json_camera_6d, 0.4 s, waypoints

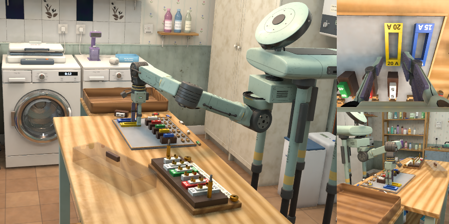R -148 37 2202, -6 96 28, -32 -28 91, 47. Base. Camera 708, 6 -96 -28
{"arm": {"position": [-0.148, 0.037, 2.202], "rotation": [-0.946, 0.033, -0.321, -0.317, -0.283, 0.905], "gripper": 0.047}, "base": [0.000, 0.000, 0.000]}

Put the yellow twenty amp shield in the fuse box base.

{"arm": {"position": [-0.148, 0.038, 2.202], "rotation": [-0.946, 0.032, -0.321, -0.317, -0.284, 0.905], "gripper": 0.026}, "base": [0.000, 0.000, 0.000]}
